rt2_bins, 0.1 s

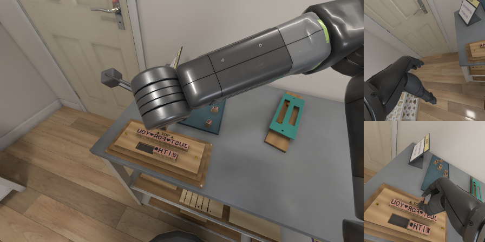R 472 -38 87, 12 17 -98, 83 -55 1, 7, tips 15 30 124, 16 60 125, 7 45 63, -10 42 56, -22 42 51. L 385 334 276, 0 0 -100, -100 0 0, 96, tips 15 12 123, 21 -106 124, 4 -106 125, -13 -107 122, -28 -104 102. Base. Head -12 35. Camera 198 -16 405, 64 -17 -75, -20 -98 5

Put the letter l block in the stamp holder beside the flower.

0 119 137 125 128 128 132 255 128 128 128 128 128 128 128 128 128 128 128 128 128 128 128 128 128 128 128 128 128 0 128 128 128 128 128 128 128 128 128 128 128 128 128 128 128 128 128 128 128 128
